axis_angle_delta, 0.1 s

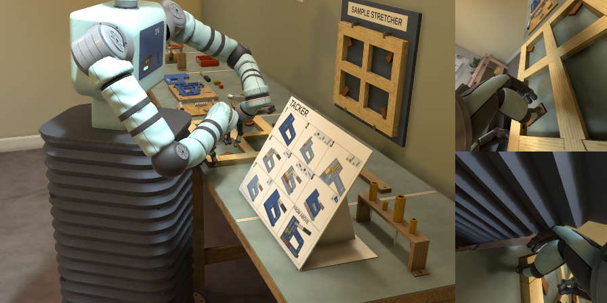R 220 95 16, 16 28 -95, -93 37 -4, 38, tips 13 14 105, 18 65 105, 3 65 105. L 272 215 40, -6 -7 -100, 86 -51 -2, 17, tips 13 -26 103, 18 -54 104, 3 -57 104. Base. Camera 642 -1434 693, -21 90 -37, 97 23 0

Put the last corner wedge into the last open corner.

right position: 0.0 0.0 0.0; rotation: 0.70 -0.71 -0.05 0.1; gripper: 3.9; thumb: 0.0 -0.1 0.0; index: 0.0 0.0 0.0; middle: 0.0 0.0 0.0
left position: 0.9 0.6 0.7; rotation: -0.97 0.22 0.14 3.7; gripper: 1.5; thumb: 0.0 0.0 0.1; index: 0.0 0.2 0.2; middle: 0.0 0.2 0.1
base: 0.0 0.0 0.0
